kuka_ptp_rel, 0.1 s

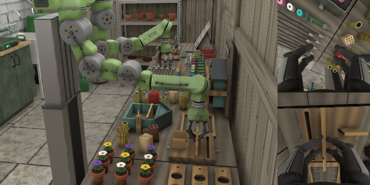R joints 1 22 46 20 146 107 -35, 620 -209 72, 0 0 -100, -100 0 0, 8, tips 18 -11 147, 18 13 147, -18 13 147, -18 -14 146. L joints 41 -15 90 37 121 147 -163, 401 479 211, 0 0 -100, 47 -88 0, 56, tips 18 36 147, 18 -36 146, -18 -36 146, -18 36 146. Torso joints 817. Base. Camera 609 -1493 771, -18 92 -35, 98 18 -3

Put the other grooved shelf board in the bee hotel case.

R: GRIP(4.7)
R: SET_thumb({thumb_x 0.0, thumb_y -2.5, thumb_z 0.2})
R: SET_index({index_x 0.0, index_y 2.9, index_z 0.2})
R: SET_middle({middle_x 0.0, middle_y -1.3, middle_z 0.1})
R: SET_ring({ring_x 0.0, ring_y 1.1, ring_z 0.0})
L: GRIP(55.6)
